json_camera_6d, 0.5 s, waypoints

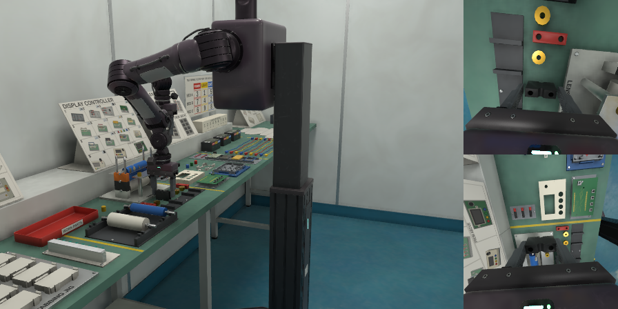R -289 -98 1745, 1 98 22, 93 8 -37, 57. L -262 147 1575, 0 98 22, -93 -8 37, 70. Base. Camera 525, -1 -97 -22
{"right": {"position": [-0.289, -0.098, 1.745], "rotation": [0.376, -0.207, 0.903, 0.926, 0.076, -0.369], "gripper": 0.057}, "left": {"position": [-0.262, 0.147, 1.575], "rotation": [-0.377, 0.206, -0.903, -0.926, -0.079, 0.369], "gripper": 0.070}, "base": [0.000, 0.000, 0.000]}

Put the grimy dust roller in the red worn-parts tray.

{"right": {"position": [-0.289, -0.098, 1.745], "rotation": [0.376, -0.208, 0.903, 0.927, 0.076, -0.368], "gripper": 0.047}, "left": {"position": [-0.271, 0.060, 1.563], "rotation": [-0.377, 0.209, -0.902, -0.926, -0.081, 0.368], "gripper": 0.060}, "base": [0.000, 0.000, 0.000]}
